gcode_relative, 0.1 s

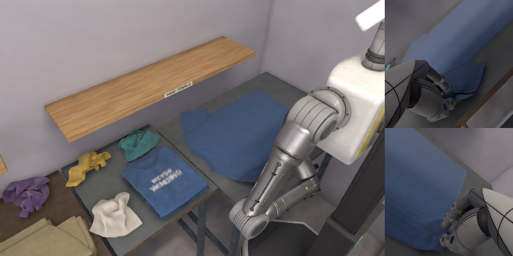R 336 -456 38, 4 0 -100, 100 0 4, 10, tips 16 38 134, 25 64 135, 6 63 135, -11 64 131. L 209 39 40, 0 0 -100, -98 21 0, 0, tips 19 -53 130, 24 -67 136, 6 -63 134, -12 -59 131. Base. Camera -201 887 1139, 57 -47 -67, -63 -77 0

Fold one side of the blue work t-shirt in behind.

T1 G91 G1 X-1.2 Y-0.2 Z-0.7 A0.1 B-0.6 C0.0 S15.1
T1 M100 (thumb) -0.8 -2.7 0.0
T1 M100 (index) 0.1 1.5 0.0
T1 M100 (middle) 0.0 1.6 0.0
T1 M100 (ring) 0.0 1.3 0.0
